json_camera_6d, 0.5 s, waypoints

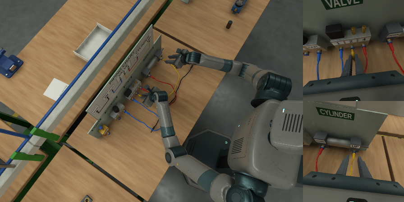R 119 -292 1518, -54 -13 83, 55 -80 23, 34. L -59 -30 1476, -43 -3 90, 55 -80 23, 10. Base. Camera 1467, -4 -30 -95
{"right": {"position": [0.119, -0.292, 1.518], "rotation": [-0.637, -0.581, -0.507, 0.546, -0.804, 0.235], "gripper": 0.034}, "left": {"position": [-0.059, -0.030, 1.476], "rotation": [-0.718, -0.593, -0.364, 0.545, -0.805, 0.235], "gripper": 0.010}, "base": [0.000, 0.000, 0.000]}

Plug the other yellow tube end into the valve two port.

{"right": {"position": [0.125, -0.291, 1.509], "rotation": [-0.638, -0.581, -0.505, 0.546, -0.804, 0.235], "gripper": 0.034}, "left": {"position": [-0.078, -0.041, 1.479], "rotation": [-0.709, -0.595, -0.379, 0.551, -0.802, 0.231], "gripper": 0.005}, "base": [0.000, 0.000, 0.000]}
